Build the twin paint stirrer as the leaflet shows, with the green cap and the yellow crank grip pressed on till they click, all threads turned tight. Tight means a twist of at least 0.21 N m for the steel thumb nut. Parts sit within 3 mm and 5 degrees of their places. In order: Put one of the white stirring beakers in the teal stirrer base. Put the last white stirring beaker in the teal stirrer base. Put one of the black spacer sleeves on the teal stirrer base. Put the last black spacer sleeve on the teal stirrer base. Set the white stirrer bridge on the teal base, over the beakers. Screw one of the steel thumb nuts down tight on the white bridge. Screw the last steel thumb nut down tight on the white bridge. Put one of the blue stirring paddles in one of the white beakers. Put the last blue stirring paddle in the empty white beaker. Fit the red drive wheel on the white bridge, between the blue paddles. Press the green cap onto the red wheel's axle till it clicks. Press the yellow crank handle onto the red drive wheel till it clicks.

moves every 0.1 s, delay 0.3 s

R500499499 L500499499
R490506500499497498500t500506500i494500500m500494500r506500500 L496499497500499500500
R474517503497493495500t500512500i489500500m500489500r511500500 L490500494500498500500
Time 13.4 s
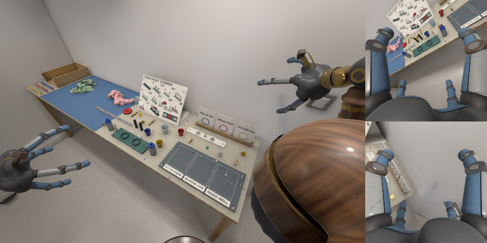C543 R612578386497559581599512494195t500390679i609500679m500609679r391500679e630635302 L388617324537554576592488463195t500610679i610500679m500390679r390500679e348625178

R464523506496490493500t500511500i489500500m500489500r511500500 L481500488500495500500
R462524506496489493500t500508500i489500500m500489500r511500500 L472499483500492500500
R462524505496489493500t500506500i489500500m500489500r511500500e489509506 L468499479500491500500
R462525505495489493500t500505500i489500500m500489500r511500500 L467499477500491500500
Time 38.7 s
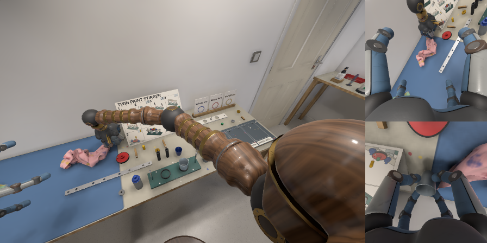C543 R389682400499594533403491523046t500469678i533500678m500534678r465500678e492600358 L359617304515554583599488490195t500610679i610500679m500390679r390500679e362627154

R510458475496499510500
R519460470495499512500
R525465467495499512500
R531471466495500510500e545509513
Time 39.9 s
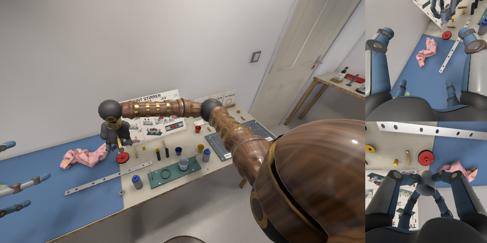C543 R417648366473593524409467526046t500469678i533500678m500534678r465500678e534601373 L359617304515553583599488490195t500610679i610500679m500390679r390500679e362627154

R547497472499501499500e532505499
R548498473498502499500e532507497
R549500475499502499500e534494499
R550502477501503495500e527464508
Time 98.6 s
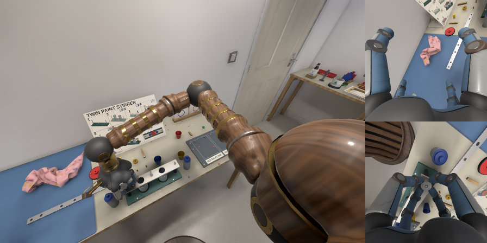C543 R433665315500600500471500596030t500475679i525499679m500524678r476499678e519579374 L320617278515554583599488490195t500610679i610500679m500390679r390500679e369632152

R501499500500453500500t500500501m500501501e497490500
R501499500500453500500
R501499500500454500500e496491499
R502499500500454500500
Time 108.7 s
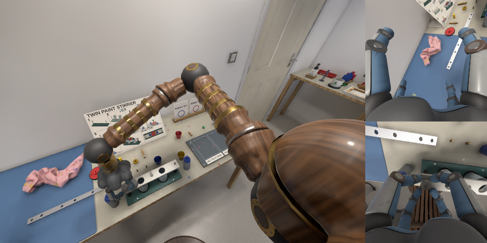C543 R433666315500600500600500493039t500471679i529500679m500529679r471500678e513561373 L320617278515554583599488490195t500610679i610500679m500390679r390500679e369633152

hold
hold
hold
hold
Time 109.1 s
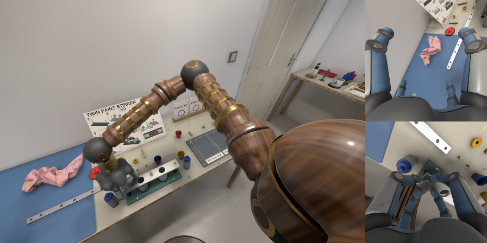C543 R433665315500600501595499533039t500471679i529500679m500529679r471500678e513559372 L320616278515554583599488490195t500610679i610500679m500390679r390500679e369632152

hold
R501500499
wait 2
R501499500t500501500m500499500r499500501
R501499501500503501500t500505500i495500500m500495500r504500501
R501499501500508501500
R502499500500515500500t500505500i495500500m500495500r506500500
R502499500500522500500t500505500i495500500m500494500r506500500e499501500
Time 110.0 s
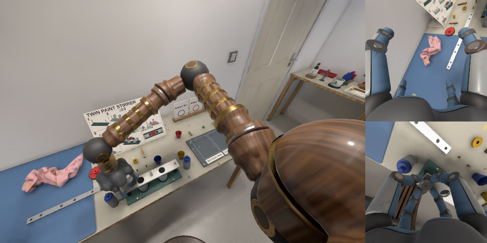C543 R433665315500600500595499532039t500471679i529500679m500529679r471500678e513559372 L320616278515554583599488490195t500610679i610500679m500390679r390500679e369632152

R501500500500533500500t500505500i495500500m500495500r506500500
R501500500500542500500t500500499i499500500m500499500r506500500e499503500
R502500500500545500500t500505497i494500497m500493496r507500496
R502500500500546500500t500509495i487500493m499486492r513499492e501505501
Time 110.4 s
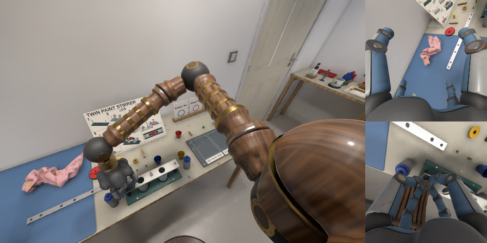C543 R433665315500600500599500511028t500477679i524500679m500524679r476500679e513560373 L320616278515554583599488490195t500610679i610500679m500390679r390500679e369632152

R501500500500547500500t500514493i481501489m499481489r518499489
R501500500500547500500e499504500
R501499499501546500500i483501491
R501499499501546500500
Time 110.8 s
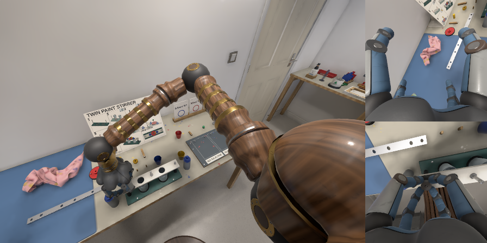C543 R433665315500600500585500447025t500478679i523499679m501522679r478500680e514562373 L320617278515553583599488490195t500610679i610500679m500390679r390500679e369633152

R501499499500546500500e500506500
R501499500500546500500
R501499499500546500500e501505501
R501499499500547500500
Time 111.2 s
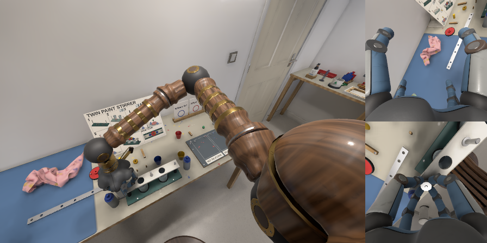C543 R433666315500600500529500404024t500479679i522500678m500522679r478500679e514565373 L320617278515554583599488490195t500610679i610500679m500390679r390500679e369633152

R501499499500547500500e501506501
R501499500500546500500
R501499500500546500500e500507501
R501499499500546500500
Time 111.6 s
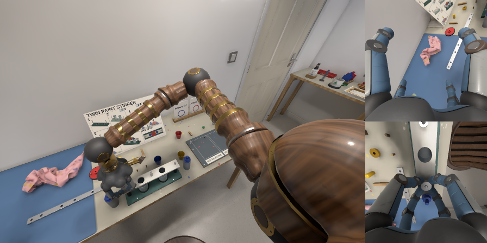C543 R433666315500600500460500408024t500478679i522500678m500522679r478500679e515567373 L320617278515554583599488490195t500610679i610500679m500390679r390500679e369633152

R501499499501546500500e499505500
R501499500500547500500
R501499500500547500500e501508500
R501499500500546501500
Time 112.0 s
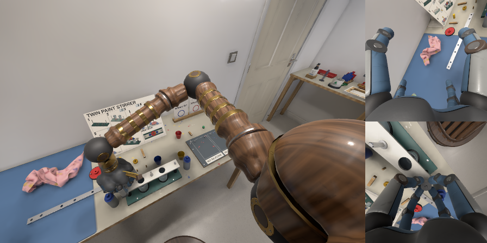C543 R433666315500600500410500456024t500478679i522500678m500522679r478500679e516570374 L320617278515554583599488490195t500610679i610500679m500390679r390500679e369633152

R501499500500546501500e501506500
R501499500500547500500
R501499500500547500500
R501499500500546500500e502510500
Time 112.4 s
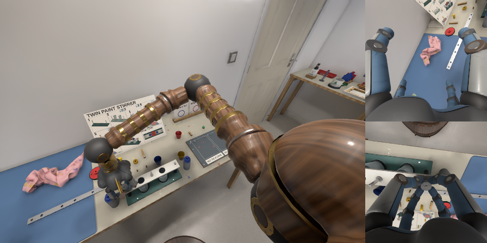C543 R433666315500600500401500517024t500478679i522500678m500522678r478500679e517573374 L320617278515554583599488490195t500610679i610500679m500390679r390500679e369633152

R501499500500546500500
R501499500501547501500e500509499
R501499500501547501500
R501499500500546500500e500509499
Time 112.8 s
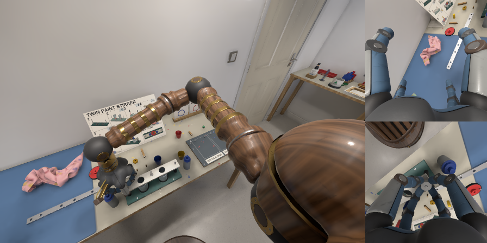C543 R433665315500600500443501582024t500478679i522500678m500522679r478500679e517576374 L320616278515554583599488490195t500610679i610500679m500390679r390500679e369632152

R501499500500546500500
R501499500500542500500e500508499
R501499500500525501500
R502499500501508501500
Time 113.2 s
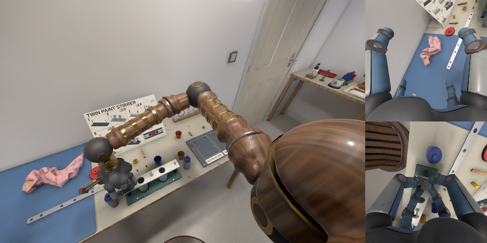C543 R433665315500600500511500599024t500478679i522500678m500522678r478500679e518581374 L320617278515554583599488490195t500610679i610500679m500390679r390500679e369632152

hold
hold
R501499500500496500500t500509496i488500494m500488494r513500494
R502499500500491500500t500502499i497500498m500496498r504500498
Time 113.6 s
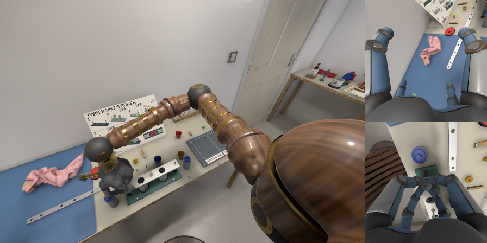C543 R433665315500600500549500587024t500478679i522500678m500522678r478500679e519583374 L320616278515554583599488490195t500610679i610500679m500390679r390500679e369632152

R502499500500485500500t500499500i501500500m500501500r499500500
R502500500500478500500t500499500i501500500
R501500499500468500500t500498500i502499500m501502500r498501500e496491500
R501500499500458500500t500498500i503499500m501503500r497501500
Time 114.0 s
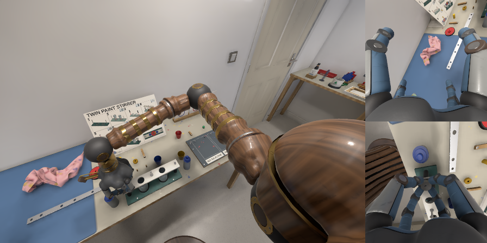C543 R433665315500600500543500590025t500478679i522500679m499522679r478499679e519583374 L320616278515554583599488490195t500610679i610500679m500390679r390500679e369632152

R502500499500454500500t500494500i506500500m500506500r494501500e497491500
R502500499500454500500t500493500m500505500
R502500500500454500500t500494500e497491500
R501499500500454500500t500498500
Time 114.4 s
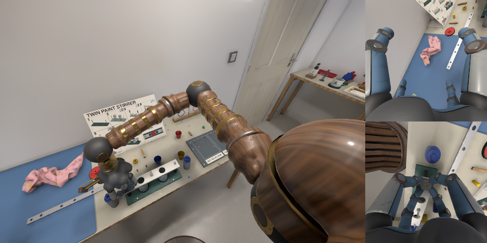C543 R433665315500600500497500600029t500476679i524500679m500524679r476499679e518580374 L320617278515554583599488490195t500610679i610500679m500390679r390500679e369632152

R501499500500453500500t500501500r497501501e497489500
R501499499500453500500r499500500
R501499499499454500500e498492500
R501500500499454500500
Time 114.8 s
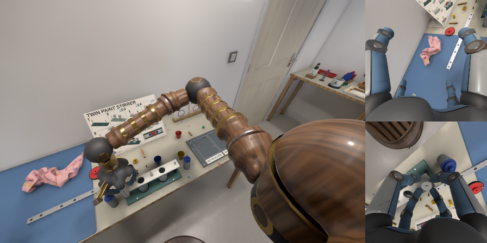C543 R433665315500600500440500580040t500469679i529500679m500529679r472500678e517576374 L320617278515554583599488490195t500610679i610500679m500390679r390500679e369632152

R501500501500454500500e498493500
R501499500500454500500
R501499499500454500500e497493500
R502500499500454501500
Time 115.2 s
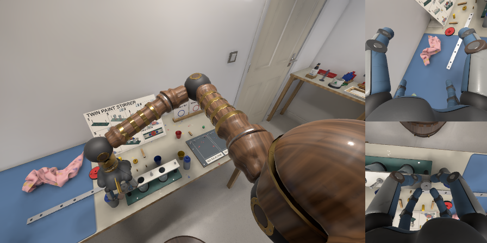C543 R433665315500600500401500512038t500471679i529500679m500529679r471500679e516572374 L320616278515554583599488490195t500610679i610500679m500390679r390500679e369632152

R502500500500454500500e497494499
R502500500500454500500
R501499499500454500500e495493498
R501499499500453500500
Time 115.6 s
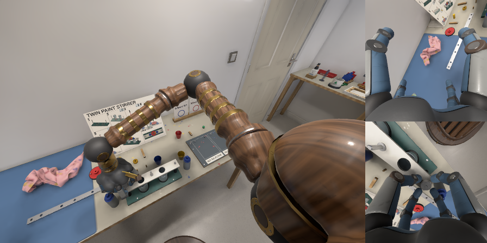C543 R433665315500600500417500445038t500471679i529500679m500529679r471500679e516569374 L320617278515554583599488490195t500610679i610500679m500390679r390500679e369632152

R501499500500453500500e497494499
R501500500500454501500
R501500499500454501500e499495500
R502500499500454500500
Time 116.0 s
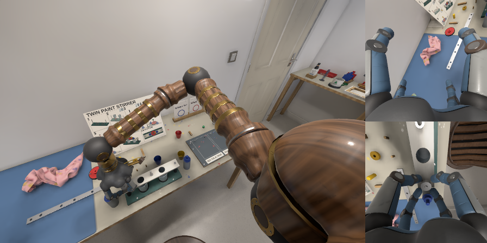C543 R433665315501600500473500404038t500471679i529500679m500529679r471500679e515565373 L320616278515554583599488490195t500610679i610500679m500390679r390500679e368632152

R502499500500454500500e498495499
R501499500500454500500
R501499500500454500500e496496498
R501499499500454500500
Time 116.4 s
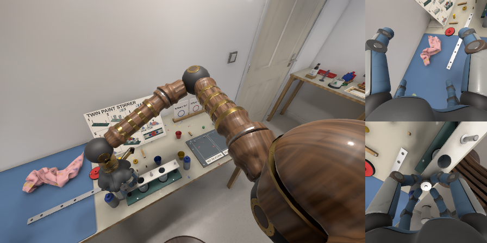C543 R433666315500600500542500409038t500471679i529500678m500529678r471500679e514564373 L320617278515554583599488490195t500610679i610500679m500390679r390500679e369633152

R501499499500454500500e497496499
R502499500500454500500
R502500500500453500500e498496499
R502500500499458500500
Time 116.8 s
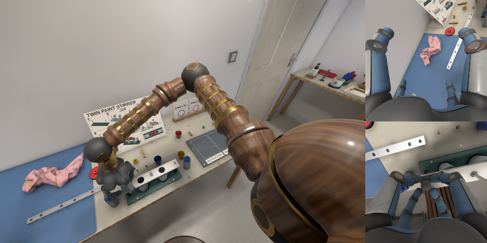C543 R433665315500600500591500459038t500471679i529500679m500529678r471500679e513561373 L320616278515554583599488490195t500610679i610500679m500390679r390500679e369632152

R501499500500476500500
R501499500500492501500
hold
hold
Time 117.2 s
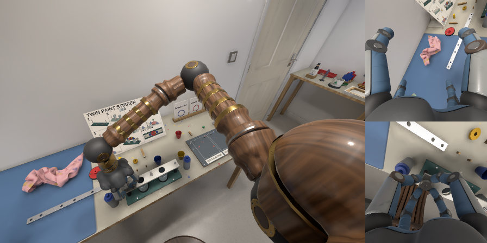C543 R433665315501600500597499526038t500471679i529500678m500529678r471500678e513559373 L320616278515554583599488490195t500610679i610500679m500390679r390500679e369632152

R501500499500505500500t500503500i497500500m500498500r502500500
R501500499500509500500t500505500i496500500m500496500r504500500e497499499
R502499499500515500500t500505500i496500500
R502499500500522500500t500505500i501500500m500496500r499500500
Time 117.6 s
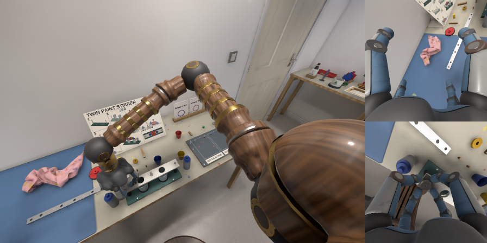C543 R433665315500600500595500533038t500471679i529500679m500529678r471500678e513560373 L320616278515554583599488490195t500610679i610500679m500390679r390500679e368632152

R501500500500533500500t500505500m500496500e499504500
R501500500500542500500t500500499m500496500
R502500500500545500500t500499499m500496500e498504499
R502500500500546500500t500503498i498500499m500499499r502500499
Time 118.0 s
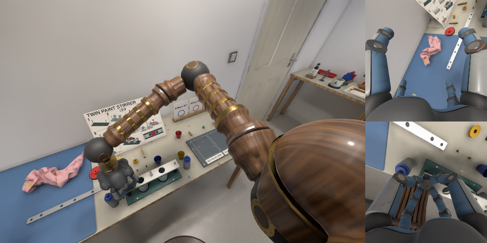C543 R433665315500600500599500510030t500476679i526500679m500525679r473500679e513560373 L320617278515553583599488490195t500610679i610500679m500390679r390500679e369632152

R502500501501547500500t500512496i491500496m499492496r509500496
R502500500501547500500t500516493i485500493m498485492r515500493e500505501
R501500498500547500500t500516492i485500492m498482490r516500492
R501500498500546500500i490500495m496483491r513500494e499506500
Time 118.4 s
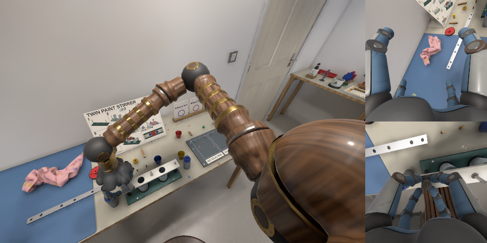C543 R433665315500600500585500447030t500473680i528500678m502523679r471500679e514561373 L320616278515553583599488490195t500610679i610500679m500390679r390500679e369632152

R501499499500546500500t500514493
R502499499500547500500m493484492r510498495e498505499
R502499498500548500500m492484491r508497496
R502499499500500500500r505497497e499500500
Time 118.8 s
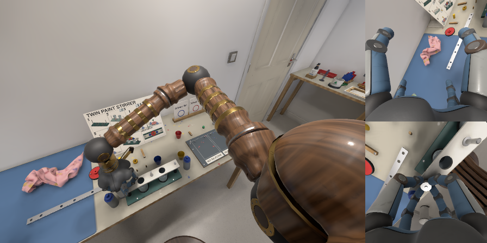C543 R433665315500600500529500404026t500476679i521499675m505522678r478501676e514564373 L320616277515554583599488490195t500610679i610500679m500390679r390500679e369632152

Ri485500493m495482490r507500496e499498500
R502500499m500482490
Ri488497494m502481490r510503495
hold
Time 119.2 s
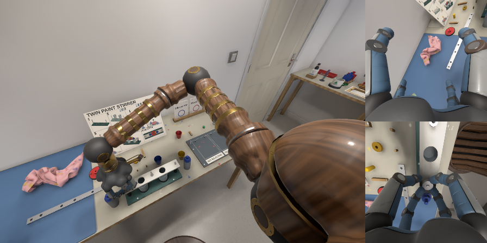C543 R433665316499600501478501403032t500471682i525501677m504523679r483500674e515564373 L320616277515554583599488490195t500610679i610500679m500390679r390500679e369632152

Rt500517492i488497494m501482490
hold
R502500499499507500500i487498494r510502495
R502500499499518500500
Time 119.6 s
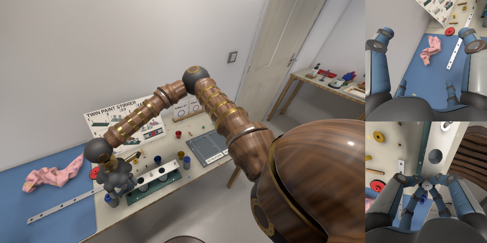C543 R433665316499600501495501400029t500474681i523502677m502523679r481499674e514565373 L320617278515554583599488490195t500610679i610500679m500390679r390500679e369633152

R503500499499525500500i486499493m498481490r509501495
R504500498499528500500i485501493m496482491r507500496e502505501
R504500497499523500500i484501492m494482490r505499497
R505501496499512499500t500521489m492481490r503498498
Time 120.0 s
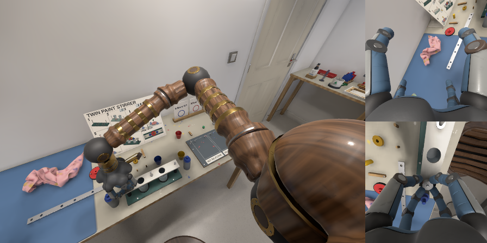C543 R432665316499600501483501401030t500473681i525500677m505523679r483501674e515565373 L320617278515554583599488490195t500610679i610500679m500390679r390500679e369633152

Rt500522489i481499491
Rm493481490
hold
hold
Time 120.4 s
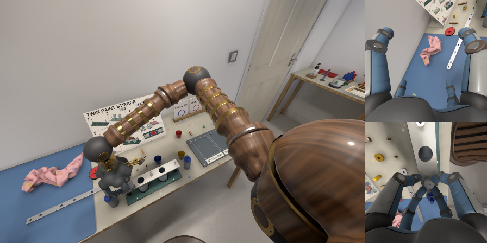C543 R432664316498600503458502409035t500470683i529501679m507524679r487501671e515565373 L320616277515554583599488490195t500610679i610500679m500390679r390500679e369632151

hold
hold
hold
hold
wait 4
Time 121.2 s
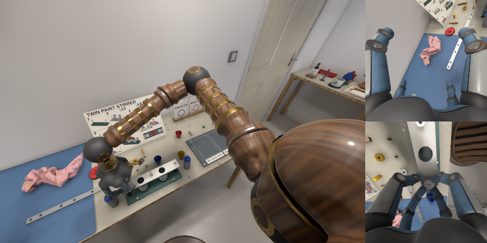C543 R432664316498600503458502409035t500470683i529502678m506524679r487500671e515565373 L320616277515554583599488490195t500610679i610500679m500390679r390500679e369632151

hold
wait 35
R506500495m496481490
R506498495t500518491i485498493m496485492r498500501
R506498495497503498500t500509494i493498498m496496497r490500505
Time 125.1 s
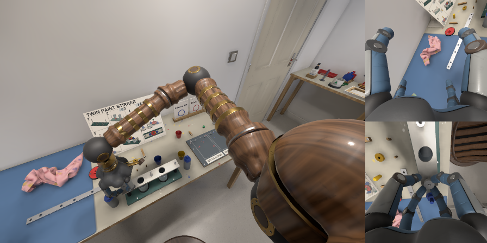C543 R432664316498600503458502409035t500470683i529502678m506524679r487500671e515565373 L320616277515554583599488490195t500610679i610500679m500390679r390500679e369632151

R507499494496501497500t500502496i501498500m496505499r484500507
Rt500498498i503498501m496507500r484500506
Rm497509501r488500504
R501500500499501500500i503500501m498504501r495500502
Rt500499500r499500500
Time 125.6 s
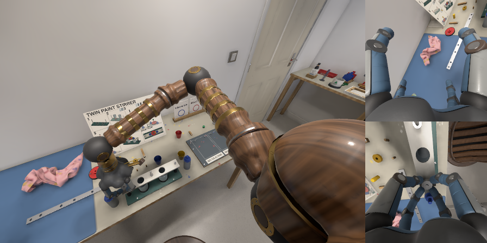C543 R433664315500600501458501409027t500477678i525500677m502523678r478500676e515565373 L320616277515553583599488490195t500610679i610500679m500390679r390500679e369632152

hold
R501499500
hold
hold
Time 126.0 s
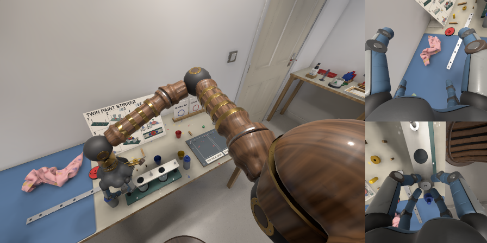C543 R433664315500600499457499410042t500469679i531500679m500531679r468500679e516566374 L320616278515554583599488490195t500610679i610500679m500390679r390500679e368632152

R501499500500496500500t500501500i499500500m500498500r502500500
R501500500500491500500t500504498i495500498m500495498r504500498
R501500500500485500500t500501500i499500500m500499500r501500500
R501500499500478500500e498496500
R501499499500468501500r499500501
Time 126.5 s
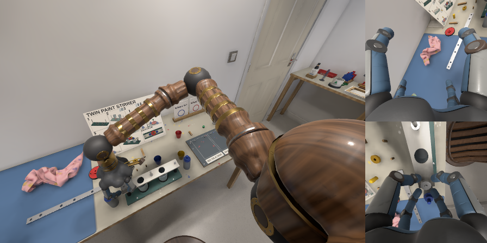C543 R433664315500600499458499409042t500469679i531500679m500531679r469500679e516566374 L320616278515554583599488490195t500610679i610500679m500390679r390500679e368632152

R501499500500459501500e498495499
R502500499500455500500
R501500499500454500500e497498499
R501499499500454501500e499495500
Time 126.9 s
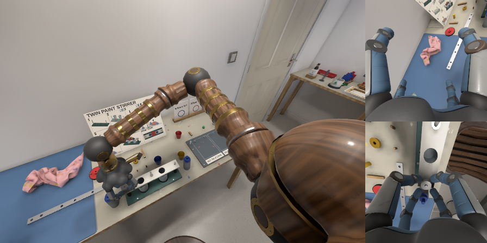C543 R433665315500600499493499400039t500471679i529500679m500529679r471500678e515566374 L320617278515553583599488490195t500610679i610500679m500390679r390500679e369633152

R502500500500454501500
R502500500500454500500e497497499
R501501500500454500500
R501499500500460501500e498497499
